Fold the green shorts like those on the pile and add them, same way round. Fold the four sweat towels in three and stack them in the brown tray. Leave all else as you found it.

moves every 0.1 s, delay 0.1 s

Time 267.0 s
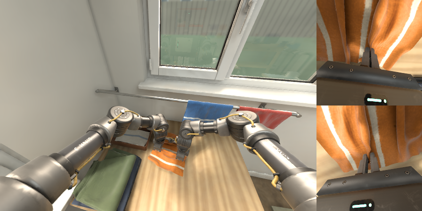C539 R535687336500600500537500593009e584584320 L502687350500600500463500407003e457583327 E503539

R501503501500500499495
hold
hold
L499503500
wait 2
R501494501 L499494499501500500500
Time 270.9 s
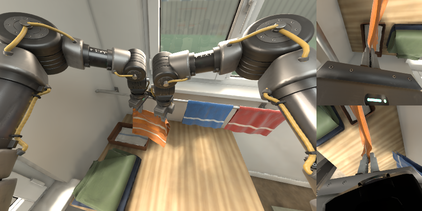C539 R506603348504599516546484588008e557515316 L473603364493597522455516412003e427514323 E503539

R495497504501501500500
L500499500501500501500
R502500499
hold
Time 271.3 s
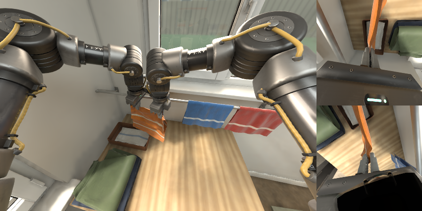C539 R503601350505598517546483587008e553514315 L470601367493597523454517413003e426513322 E503539

B500500505
B500500518
B500500537
L497500500 B500500554
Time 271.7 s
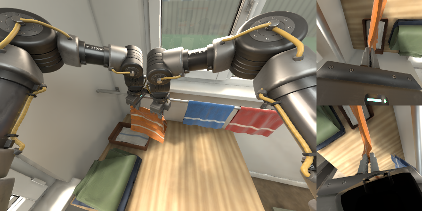C539 R503601350504598517547483587008e553514315 L470601367492597523454517413003e425513322 E503539

R496500499 L496500499500500499500 B500500564
R496499499500499499500 L496500499 B500500565
B500500558
R502499500500500500500 B500500545
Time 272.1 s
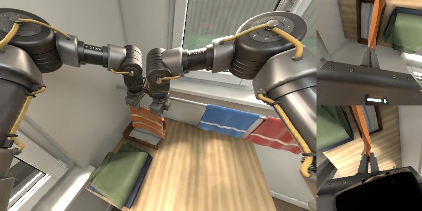C539 R502601350505598517546483587008e554514315 L470601367493597523454517413003e425513321 E503539

B500500525
L504499500
R504500500 L505500501
L503500501
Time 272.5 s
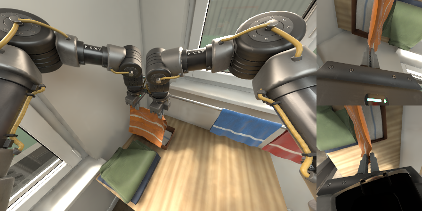C539 R503600350505598517546483587008e553514315 L470601367493597523454518413003e425513322 E503539

hold
hold
hold
hold
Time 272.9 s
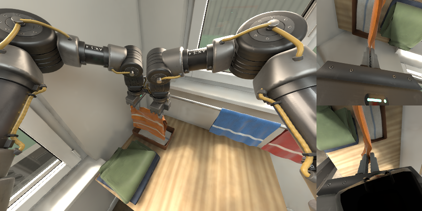C539 R503601350505598517546483587008e553514315 L470601367493597523454517413003e425513322 E503539

hold
hold
hold
hold
